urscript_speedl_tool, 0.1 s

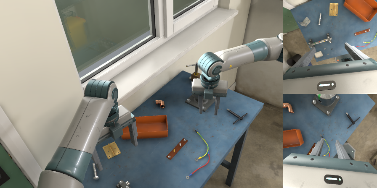R 217 762 743, 8 99 10, 96 -5 -28, 50. L -140 659 476, 0 100 0, 78 0 62, 128. Camera 903, -6 65 76, 100 9 0

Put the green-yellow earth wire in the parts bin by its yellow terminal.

speedl(in_tool([-0.231, 0.051, 0.032, -0.13, 0.10, 1.31]), a=5) # right
rq_move(184) # right
speedl(in_tool([0.000, 0.000, 0.000, 0.00, 0.00, 0.00]), a=5) # left
rq_move(0) # left
